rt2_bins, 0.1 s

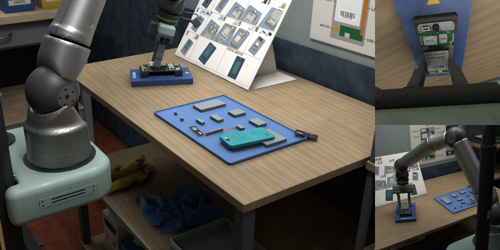R 449 263 62, -25 11 -96, -42 -91 1, 42. Camera -277 -1045 531, 49 76 -42, 84 -54 0

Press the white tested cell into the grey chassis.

0 128 128 127 128 128 128 176
